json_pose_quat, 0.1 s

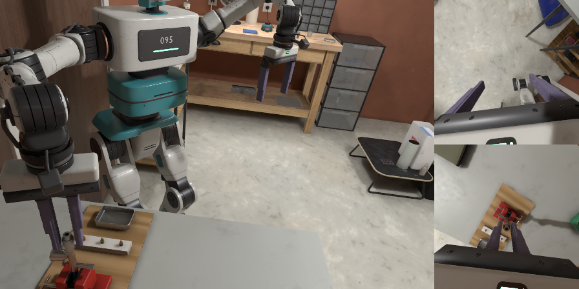R 564 -506 171, 0 0 -100, -42 -91 0, 25. L 410 272 228, 0 0 -100, 0 -100 0, 128. Camera 990 -607 629, -58 62 -52, 68 72 10
{"right": {"position": [0.564, -0.506, 0.171], "rotation": [0.001, -0.977, 0.215, 0.000], "gripper": 0.025}, "left": {"position": [0.410, 0.272, 0.228], "rotation": [0.000, 1.000, 0.000, 0.000], "gripper": 0.128}}

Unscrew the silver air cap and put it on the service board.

{"right": {"rotation": [0.001, -0.936, 0.353, 0.000]}}
